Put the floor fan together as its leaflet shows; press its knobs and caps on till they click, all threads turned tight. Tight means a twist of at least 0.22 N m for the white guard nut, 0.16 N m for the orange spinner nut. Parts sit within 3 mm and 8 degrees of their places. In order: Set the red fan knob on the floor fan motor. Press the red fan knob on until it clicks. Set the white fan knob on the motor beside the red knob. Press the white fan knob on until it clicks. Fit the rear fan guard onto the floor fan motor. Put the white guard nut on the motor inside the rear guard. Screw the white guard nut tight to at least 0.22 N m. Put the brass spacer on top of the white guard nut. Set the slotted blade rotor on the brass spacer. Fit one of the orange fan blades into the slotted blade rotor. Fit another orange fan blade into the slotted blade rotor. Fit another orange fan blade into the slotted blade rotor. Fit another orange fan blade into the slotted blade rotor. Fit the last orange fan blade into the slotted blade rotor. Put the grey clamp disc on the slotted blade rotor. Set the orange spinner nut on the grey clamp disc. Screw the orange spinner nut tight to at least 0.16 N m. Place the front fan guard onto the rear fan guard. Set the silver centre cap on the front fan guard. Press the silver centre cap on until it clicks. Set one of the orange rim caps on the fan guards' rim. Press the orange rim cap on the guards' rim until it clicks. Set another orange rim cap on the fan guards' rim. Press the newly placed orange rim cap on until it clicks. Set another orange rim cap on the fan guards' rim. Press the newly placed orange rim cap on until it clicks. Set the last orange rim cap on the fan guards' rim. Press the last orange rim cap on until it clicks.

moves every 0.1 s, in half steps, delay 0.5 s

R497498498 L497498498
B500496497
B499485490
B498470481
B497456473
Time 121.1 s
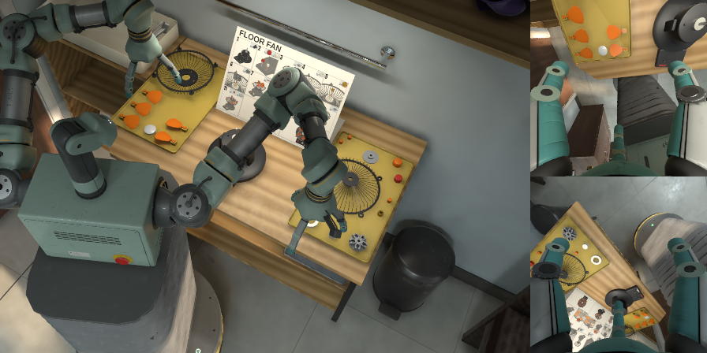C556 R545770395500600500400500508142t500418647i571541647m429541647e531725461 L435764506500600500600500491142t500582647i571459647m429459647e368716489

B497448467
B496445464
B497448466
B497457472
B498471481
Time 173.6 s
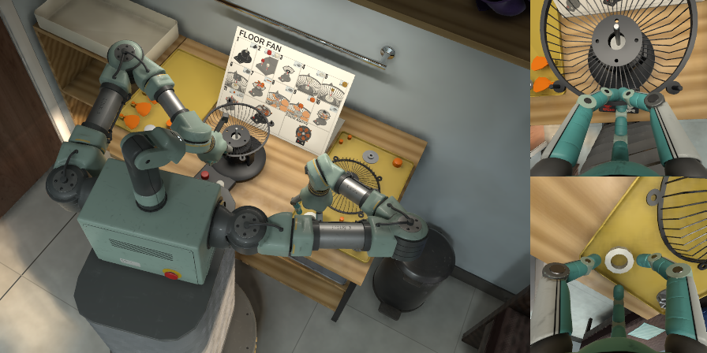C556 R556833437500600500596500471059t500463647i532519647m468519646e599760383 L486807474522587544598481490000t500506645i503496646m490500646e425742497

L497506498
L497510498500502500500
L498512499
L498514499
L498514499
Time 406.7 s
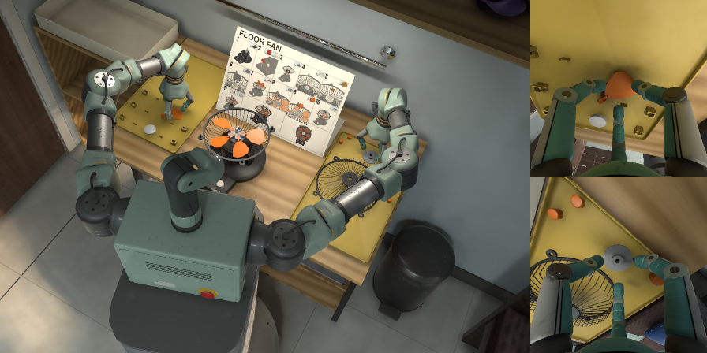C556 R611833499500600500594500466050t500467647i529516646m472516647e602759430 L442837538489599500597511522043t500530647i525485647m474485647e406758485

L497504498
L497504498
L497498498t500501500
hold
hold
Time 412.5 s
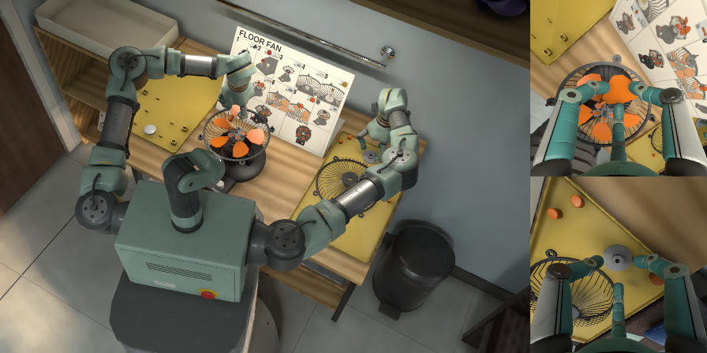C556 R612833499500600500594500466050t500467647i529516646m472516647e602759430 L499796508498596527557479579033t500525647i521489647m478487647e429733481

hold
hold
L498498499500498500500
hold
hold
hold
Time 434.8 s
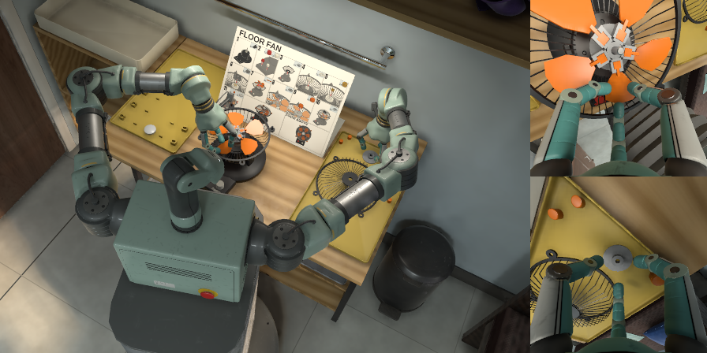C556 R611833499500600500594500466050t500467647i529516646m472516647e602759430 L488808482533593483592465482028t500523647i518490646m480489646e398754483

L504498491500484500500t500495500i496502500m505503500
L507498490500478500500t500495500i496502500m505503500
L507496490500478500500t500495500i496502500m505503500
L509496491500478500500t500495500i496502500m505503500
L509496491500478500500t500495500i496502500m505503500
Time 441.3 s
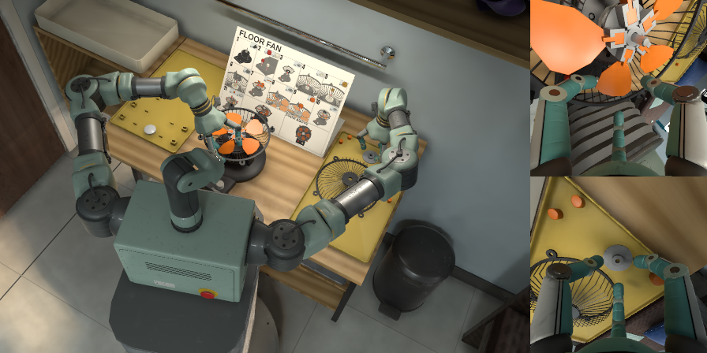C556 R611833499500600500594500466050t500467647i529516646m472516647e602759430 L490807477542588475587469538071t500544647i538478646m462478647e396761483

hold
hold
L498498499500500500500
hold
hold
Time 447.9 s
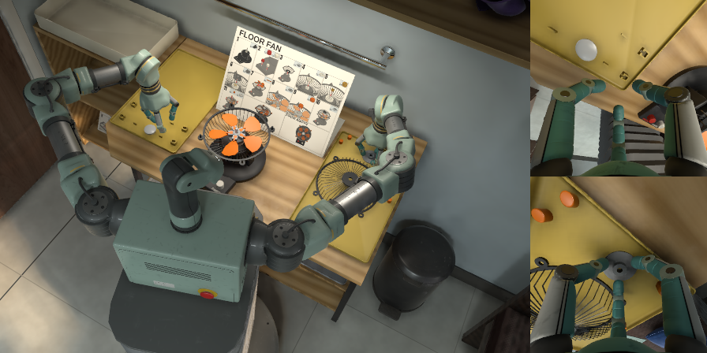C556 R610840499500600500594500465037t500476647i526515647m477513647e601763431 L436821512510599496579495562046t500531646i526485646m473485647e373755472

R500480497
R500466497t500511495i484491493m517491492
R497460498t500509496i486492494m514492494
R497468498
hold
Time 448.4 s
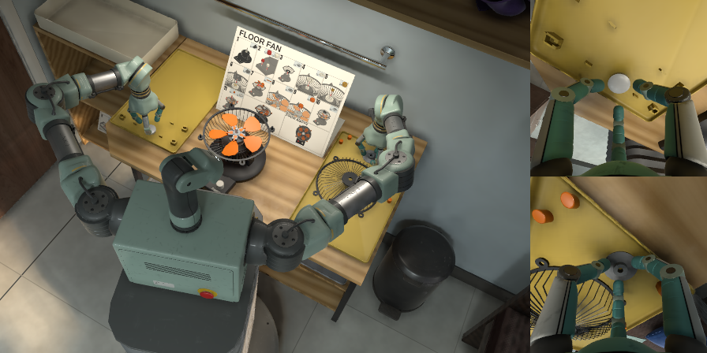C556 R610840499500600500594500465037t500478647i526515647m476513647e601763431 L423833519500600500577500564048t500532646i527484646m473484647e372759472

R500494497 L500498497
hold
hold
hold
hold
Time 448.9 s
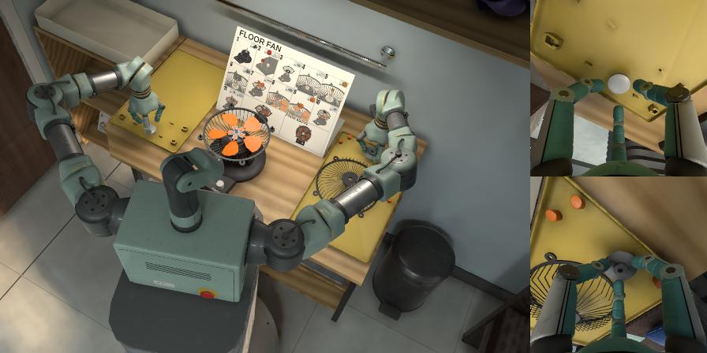C556 R610834500500600500594500465037t500477647i526514647m477513647e602760431 L423833519500600500577500564048t500532646i527484646m473484647e372759472

R481470489
R460444476
R425428458
R395434444
R371440443
R361442456t500510496i484492494m516493493
R357442475t500511495i482491492m517492492
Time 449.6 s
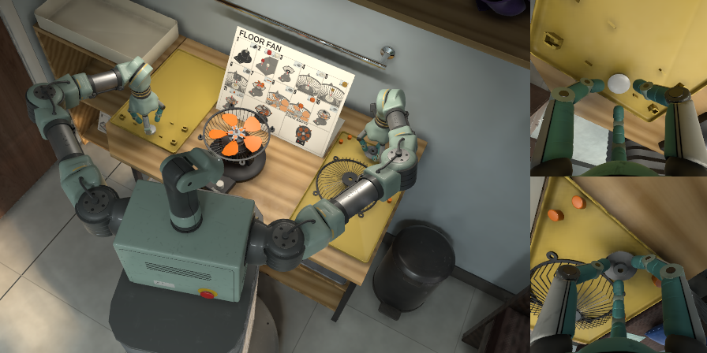C556 R610833499500600499594500465037t500477647i526514647m477513647e602760430 L423833519500600500577500564048t500532646i527484646m473484647e372759472

R354442490t500512494i481490491m519491491
R354440497
R354440500t500508496i486492494m514494494
R355438499t500508497
R355440499
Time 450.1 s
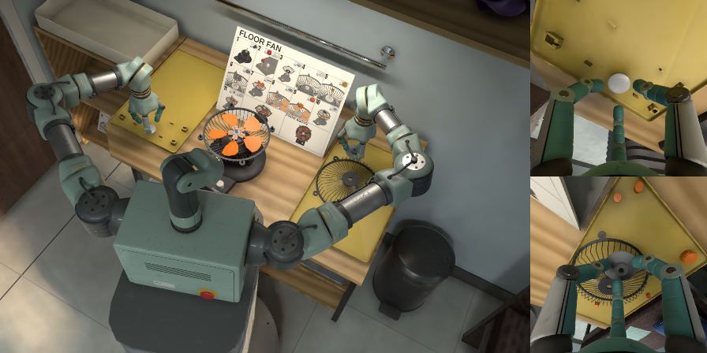C556 R588819489500600500594500465036t500478646i526514647m477511647e607751421 L423832519500600500577500564048t500532646i527484646m473484647e372759472

R355440499
R354442500
R352450499
R351460498
R350470499
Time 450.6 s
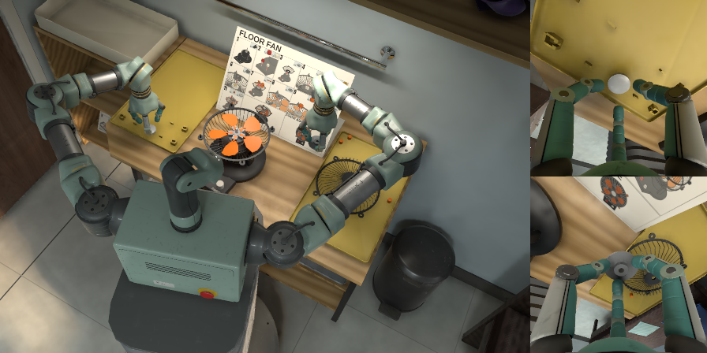C556 R556807488500600500594500465036t500478646i527514647m477511647e598743432 L423833519500600500577500564048t500532646i527484646m473484647e372759472

R355478499
R382492499
R418502497
R454506496
R475504497
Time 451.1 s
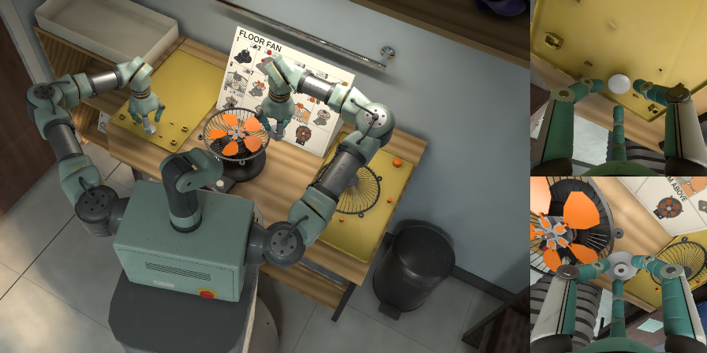C556 R524796488500600500594500465036t500477646i527514647m477511647e580736446 L423833519500600500577500564048t500532646i527484646m473484647e372759472

hold
hold
hold
hold
R501498498
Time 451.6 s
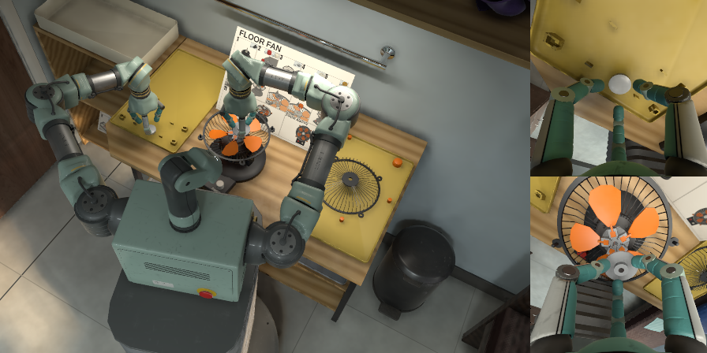C556 R500794488500600500594499465036t500477646i527514647m477511647e562734456 L423833519500600500577500564048t500532646i527484646m473484647e372759472

hold
hold
hold
hold
R505500496
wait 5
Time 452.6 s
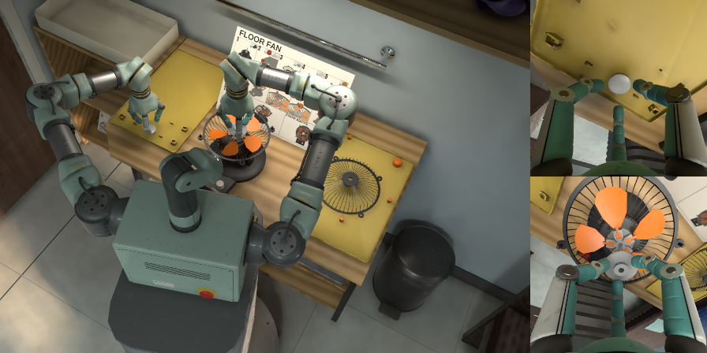C556 R498795489500600500594500465036t500477646i527514647m477511647e561735457 L423833519500600500577500564048t500532646i527484646m473484647e372759472

hold
R499504509
R496512519
R493518527
R492518524
R495514516
R499514504
R501514498
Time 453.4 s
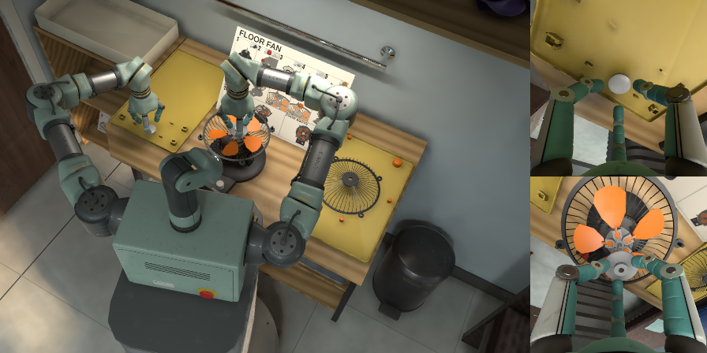C556 R498795489500600500594500465036t500477646i527514647m477511647e561735457 L423833519500600500577500564048t500532646i527484646m473484647e372759472

R502514497
R501510498
hold
hold
hold
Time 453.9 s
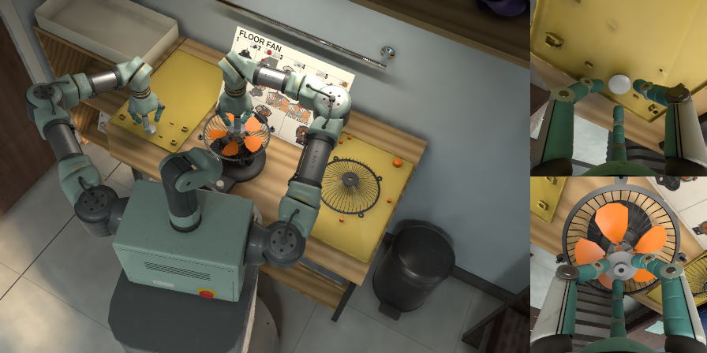C556 R497799494500600500594500465036t500477646i527514647m477511647e558738459 L423833519500600500577500564048t500532646i527484646m473484647e372759472

R502510497
R502520497
R502526497
R502518497
hold
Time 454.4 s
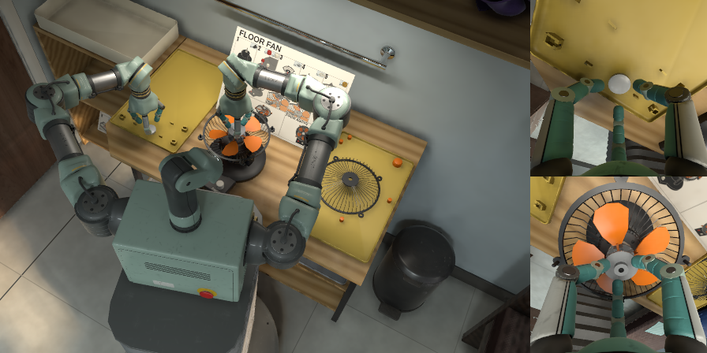C556 R497801494500600500594500465036t500477646i527514647m477511647e558739459 L423833519500600500577500564048t500532646i527484646m473484647e372759472

Rt500509496i484492494m514494494
R502504497500504500500t500511496i483491493m516493493
R501504498500506500500t500512495i481490492m518492492
Rt500513495i480490492
hold
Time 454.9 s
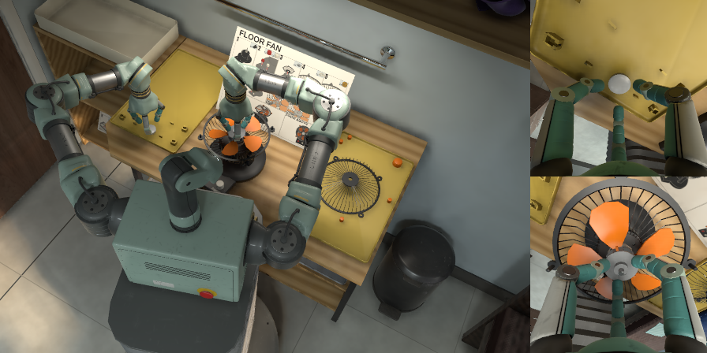C556 R497805494500600500594500465036t500477646i527514647m477511647e559742460 L423833519500600500577500564048t500532646i527484646m473484647e372759472

R502500497
R502498497t500512495i481490492
Rt500507496i485493494m513495494
Rt500497499i495498498m503501498
Rt500490501i501502500m495505500
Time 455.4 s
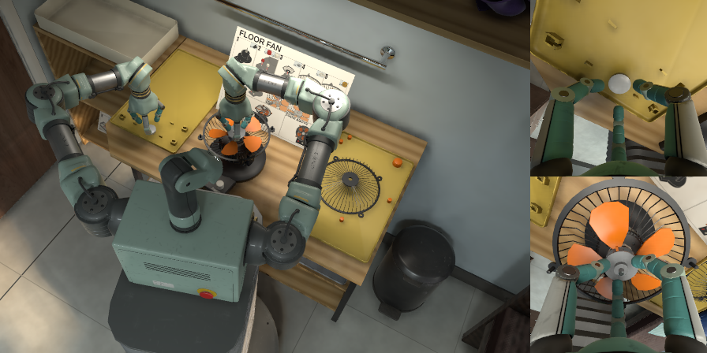C556 R497805494500600500593500463036t500478646i527514647m477511647e559742460 L423833519500600500577500564048t500532646i527484646m473484647e372759472

Rt500489501i502503500m494506500
Rt500492501m494506501
Rt500497500i503503500m497502500
Ri501501500
R502492497t500504500i496497500m504497500
R515466496500502500500t500505500i496497500
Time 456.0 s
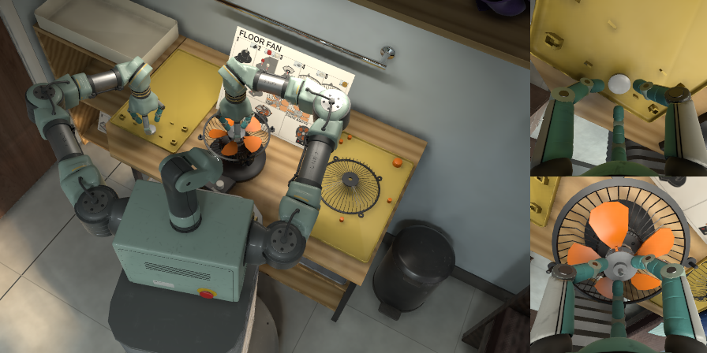C556 R497805494500600500593500463041t500472646i526514646m475513646e559742460 L423833519500600500577500564048t500532646i527484646m473484647e372759472

R534440495500504500500t500505500i496497500
R575436495500508500500t500503499i496498499m503498499
R615454492500512500500t500507498i491495497m509495497
R645478491500516500500t500502499i497498499m503498499
R655494491500516500500t500506498i493496497m507496497
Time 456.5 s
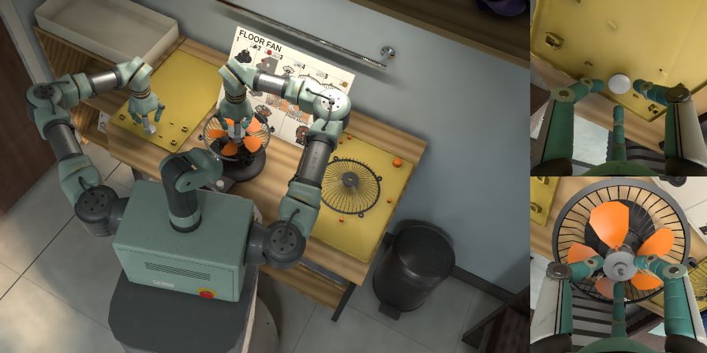C556 R497805494500600500593500463047t500469647i527516647m473516647e559742460 L423833519500600500577500564048t500532646i527484646m473484647e372759472

R655510491500516500500t500497502i504502502m496502502
R652520492500516500500
R647532491500516500500
R646538490500516500500
R646542490498516499500t500499500i501501500
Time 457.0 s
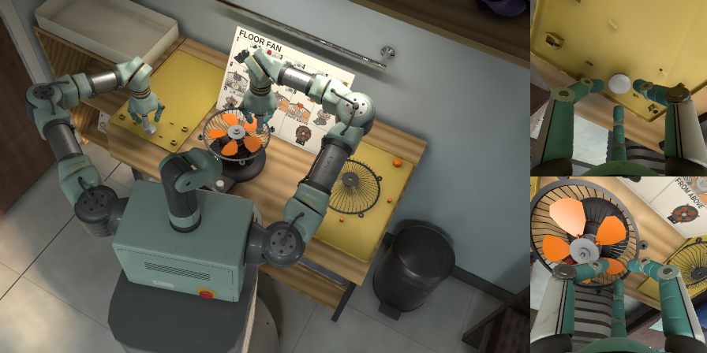C556 R517795493500600500590500456031t500475645i520511645m480511645e572735452 L423833519500600500577500564048t500532646i527484646m473484647e372759472

R646544493500518497500
R645544491501518498500
R644546493501516498500
R645544494500516500500
R644546499500516500500
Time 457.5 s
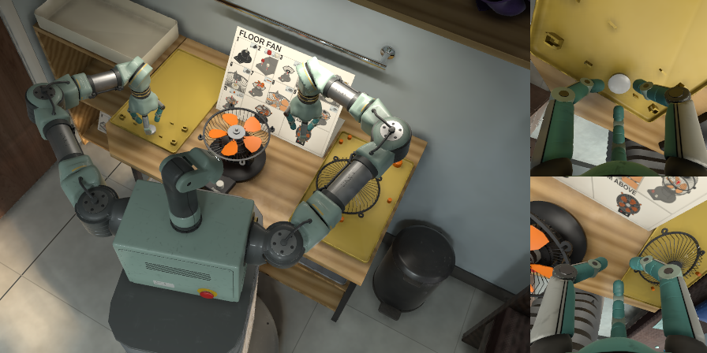C556 R550801492499600500584501445038t500473647i523513647m476513647e592739437 L423833519500600500577500564048t500532646i527484646m473484647e372759472

R643546500500516500500
R642548502501516498500
R642546505501516498500
R640546505501516498500
R637548506501516498500
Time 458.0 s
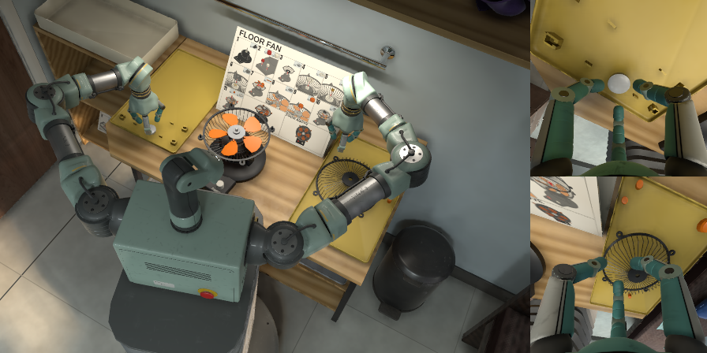C556 R583811491499600500576500435039t500472647i524514647m476513647e604746424 L423833519500600500577500564048t500532646i527484646m473484647e372759472

R625550505501516498500
R598546502501512498500
R566536501501510498500
R536524499
R518514499
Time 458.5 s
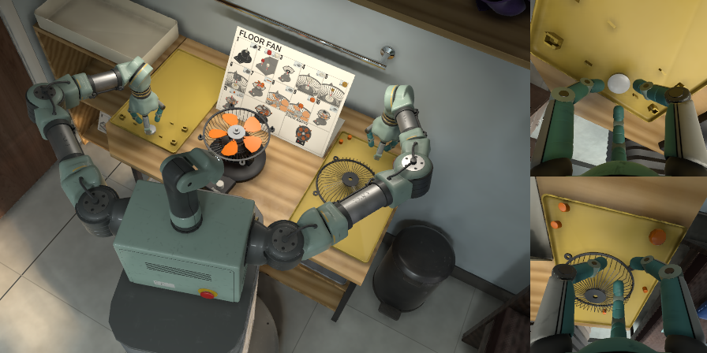C556 R615823492499600500567500426039t500472647i524514647m476513647e607753422 L423833519500600500577500564048t500532646i527484646m473484647e372759472

R507504498
hold
hold
hold
hold
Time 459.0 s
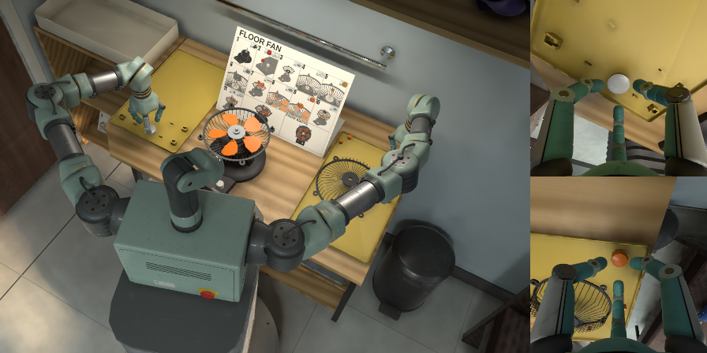C556 R633832493499600500561500421039t500472647i524514647m476513647e603761429 L423833519500600500577500564048t500532646i527484646m473484647e372759472

hold
R495496496
R492496497
hold
hold
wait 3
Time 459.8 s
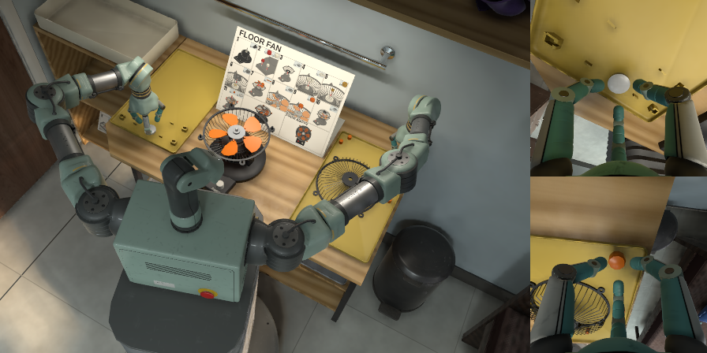C556 R633832493500600500561500421039t500472647i524514647m476513647e602762430 L423833519500600500577500564048t500532646i527484646m473484647e372759472

hold
R497512498500512500500
R497526498500522500500
R497536498498522499500
R497530498
R497522498
R497512498
hold
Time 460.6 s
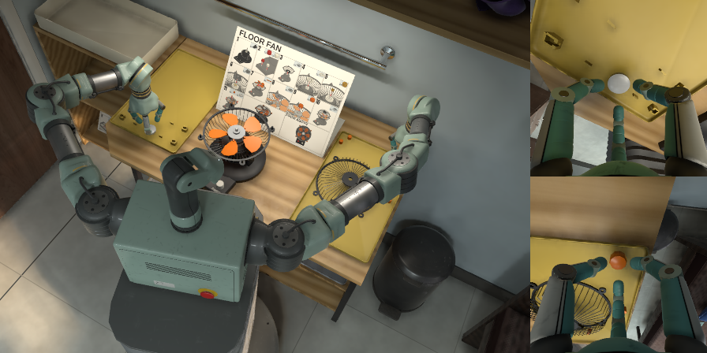C556 R633833493500600500558500419039t500472647i524514647m476513647e602762430 L423833519500600500577500564048t500532646i527484646m473484647e372759472

R498500496t500505500i496498500m504498500
Rt500506500i496497500m505498500
R496496495502502501500t500506500i496497500m505497500
Rt500506500i496497500m505497500
Rt500501500i495497500m502499500
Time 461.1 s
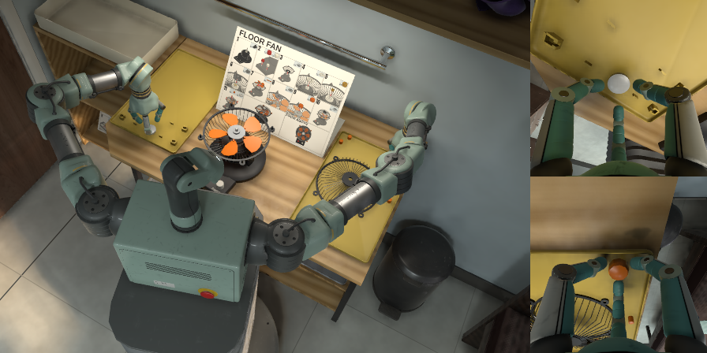C556 R633840493500600499552499415039t500472647i524514647m476513647e601767431 L423833519500600500577500564048t500532646i527484646m473484647e372759472

R497496498t500504498i495497498m505497498
Rt500508496i491495495m510494495
Rt500511495i488493493m514492493
hold
R498486496m512493494
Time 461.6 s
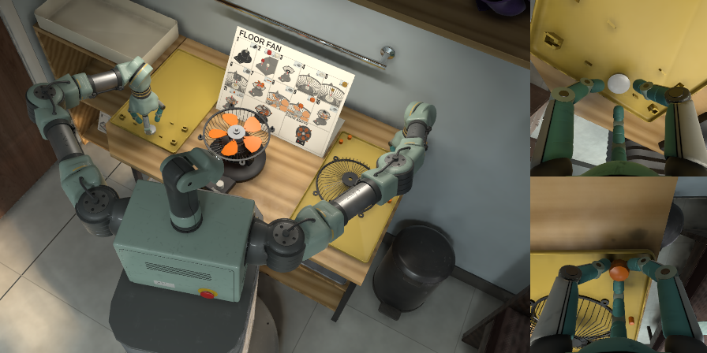C556 R633840493499600500551500414029t500479648i520511647m481511647e601767431 L423833519500600500577500564048t500532646i527484646m473484647e372759472

R498476496
R498464496m512494494
R496462495
R497468498
R498482496
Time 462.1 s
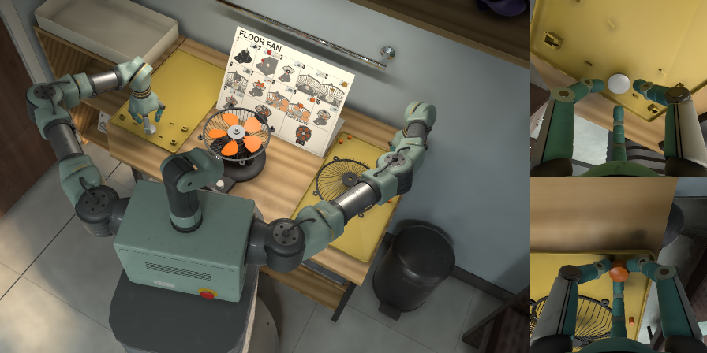C556 R633840493499600500551500414025t500479646i518510646m482510646e601767431 L423833519500600500577500564048t500532646i527484646m473484647e372759472

hold
hold
R476470495501488498500
R450446494501472498500
R411432490501448498500
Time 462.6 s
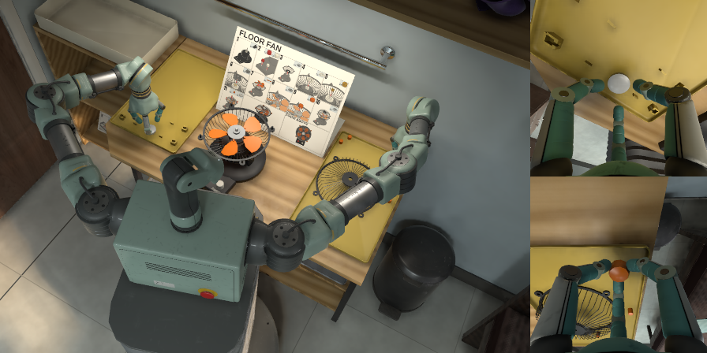C556 R633834493499600500551500414025t500479646i518510646m482510646e602763430 L423833519500600500577500564048t500532646i527484646m473484647e372759472

R383440487498430499500
R360448485498416499500
R352448486499410502500
R347448490499406502500
R347446493499406502500
R345448499499404502500
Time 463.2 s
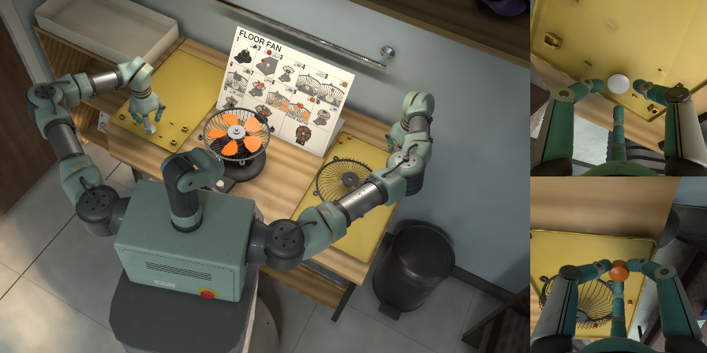C556 R626827493500600501563500422025t500479646i518510646m482510646e605758425 L423833519500600500577500564048t500532646i527484646m473484647e372759472

R346448501499406502500
R346448507499406502500
R346448507499406502500
R346448507499406502500
R346448507499406502500
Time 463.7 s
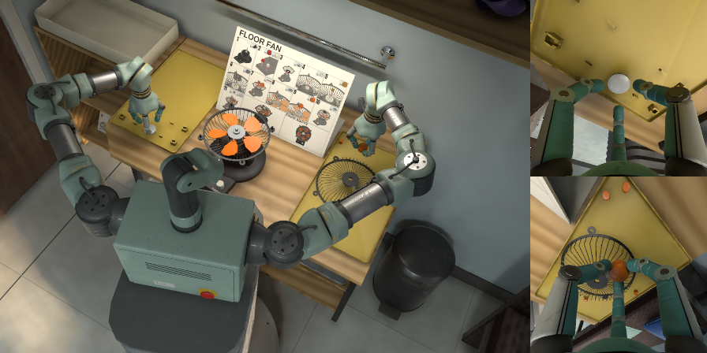C556 R594816490501600500598499479025t500479646i518510646m482510646e607749421 L423833519500600500577500564048t500532646i527484646m473484647e372759472

R346448507500406500500
R348450508502406501500
R346460507502406501500
R344468507499406502500
R344478507499408502500
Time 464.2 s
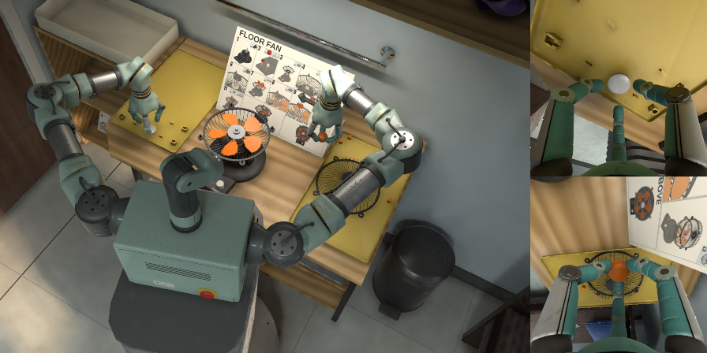C556 R561805492501600500587500549025t500479646i518510646m482510646e597740432 L423833519500600500577500564048t500532646i527484646m473484647e372759472

R345484509499408502500
R372494506500422503500
R406502503502438501500
R446506500502462501500
R471506499502478501500
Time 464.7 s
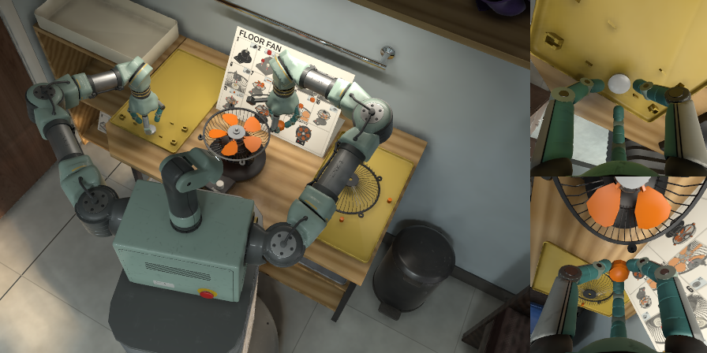C556 R527796494501600500533500594025t500479646i518510646m482510646e578731446 L423833519500600500577500564048t500532646i527484646m473484647e372759472

R488502499
Ri490493495
R500498497
hold
hold
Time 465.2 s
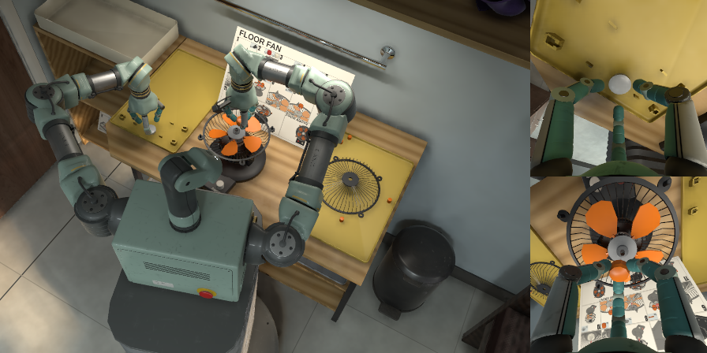C556 R500795495501600500478500598025t500479646i518510646m482510646e558729456 L423833519500600500577500564048t500532646i527484646m473484647e372759472

hold
hold
hold
R504498498
R507498498
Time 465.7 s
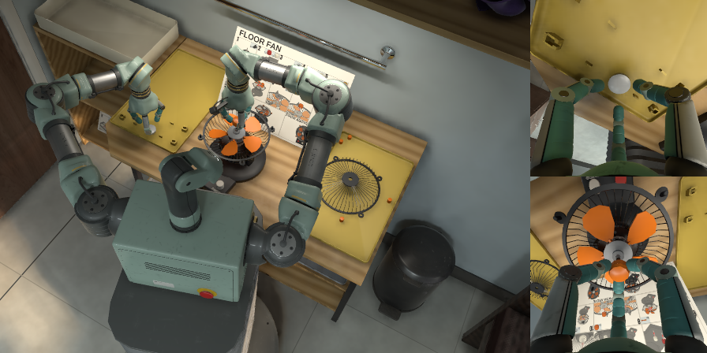C556 R498796495500600500475500597025t500479646i519510646m482510646e557729456 L423833519500600500577500564048t500532646i527484646m473484647e372759472

hold
hold
hold
hold
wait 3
R496510492
